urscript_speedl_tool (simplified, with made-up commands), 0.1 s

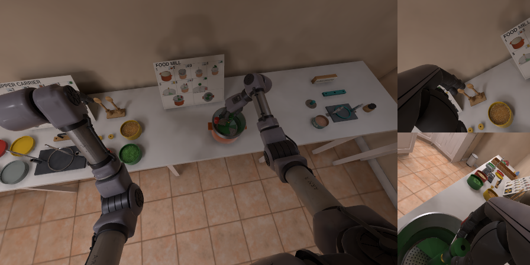R 171 733 419, 0 100 0, -96 0 -29, 25, tips 14 26 124, 22 66 126, 5 66 126, -12 43 56, -28 40 51. L -374 468 274, 0 100 0, 35 0 -94, 96, tips 15 12 123, 26 -105 124, 5 -106 125, -16 -106 122, -40 -102 103. Base. Camera 930, 0 91 40, 100 0 0

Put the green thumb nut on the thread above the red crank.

right: speedl(in_tool([0.000, 0.000, 0.000, 0.10, 0.00, 1.70]), a=5)
right: rq_move(227)
right: set_thumb([0.004, -0.014, 0.009])
right: set_index([0.000, 0.000, 0.000])
right: set_middle([0.000, 0.000, 0.000])
right: set_ring([0.000, 0.000, 0.000])
right: set_little([0.000, 0.000, 0.000])
left: speedl(in_tool([0.000, 0.000, 0.000, 0.00, 0.00, 0.00]), a=5)
left: rq_move(0)
left: set_thumb([0.000, 0.000, 0.000])
left: set_index([0.000, 0.000, 0.000])
left: set_middle([0.000, 0.000, 0.000])
left: set_ring([0.000, 0.000, 0.000])
left: set_little([0.000, 0.000, 0.000])
set_base([0.000, 0.000, 0.00])
